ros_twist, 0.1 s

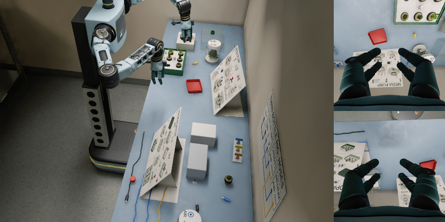R 382 -239 310, 9 0 -100, 0 100 0, 43, tips 19 -29 131, 19 29 131, -19 29 131, -19 -30 131. L 502 161 340, 17 0 -98, 0 100 0, 35, tips 19 26 131, 19 -26 131, -19 -26 131, -19 25 131. Base. Camera 608 -1568 1425, -9 69 -71, 99 15 2

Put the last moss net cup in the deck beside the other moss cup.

right_twist: {linear: {x: 0.000, y: 0.000, z: 0.000}, angular: {x: 0.00, y: 0.00, z: 0.00}}
right_gripper: {position: 0.043}
right_thumb: {thumb_x: 0.000, thumb_y: 0.000, thumb_z: 0.000}
right_index: {index_x: 0.000, index_y: 0.000, index_z: 0.000}
right_middle: {middle_x: 0.000, middle_y: 0.000, middle_z: 0.000}
right_ring: {ring_x: 0.000, ring_y: 0.000, ring_z: 0.000}
left_twist: {linear: {x: 0.000, y: 0.000, z: 0.000}, angular: {x: 0.00, y: 0.00, z: 0.00}}
left_gripper: {position: 0.035}
left_thumb: {thumb_x: 0.000, thumb_y: 0.000, thumb_z: 0.000}
left_index: {index_x: 0.000, index_y: 0.000, index_z: 0.000}
left_middle: {middle_x: 0.000, middle_y: 0.000, middle_z: 0.000}
left_ring: {ring_x: 0.000, ring_y: 0.000, ring_z: 0.000}
cmd_vel: {linear: {x: -0.012, y: -0.286}, angular: {z: 0.00}}
